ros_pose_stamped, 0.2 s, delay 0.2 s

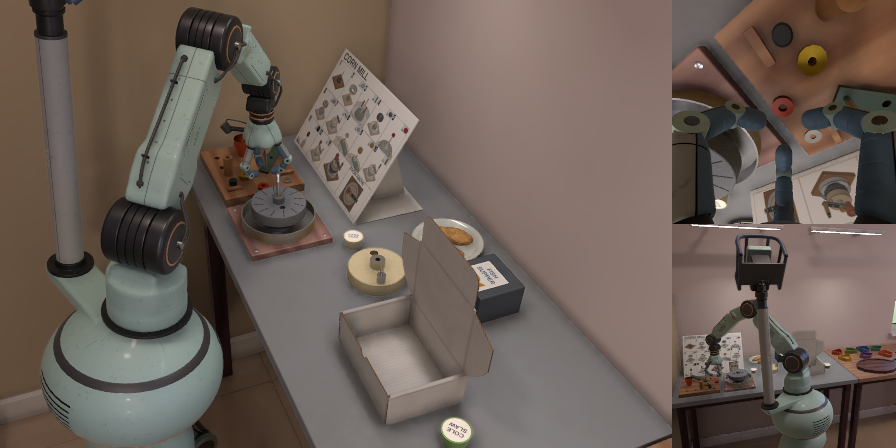R 452 289 72, 0 0 -100, 99 15 0, 38, tips 0 -27 132, 24 13 133, -23 13 132. Base. Camera -474 -962 1082, 55 58 -60, 74 -67 3
pose: {position: {x: 0.4518, y: 0.2891, z: 0.0719}, orientation: {x: -0.651, y: -0.759, z: -0.001, w: 0.002}}
gripper: {position: 0.0381}
thumb: {thumb_x: 0.0000, thumb_y: -0.0268, thumb_z: 0.1324}
index: {index_x: 0.0236, index_y: 0.0135, index_z: 0.1326}
middle: {middle_x: -0.0235, middle_y: 0.0134, middle_z: 0.1322}
base: {forward: 0.0000, left: 0.0000, turn_left: 0.000}

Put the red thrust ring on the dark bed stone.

pose: {position: {x: 0.4514, y: 0.2884, z: 0.0631}, orientation: {x: -0.650, y: -0.760, z: -0.004, w: 0.001}}
gripper: {position: 0.0383}
index: {index_x: 0.0243, index_y: 0.0141, index_z: 0.1328}
middle: {middle_x: -0.0240, middle_y: 0.0137, middle_z: 0.1321}
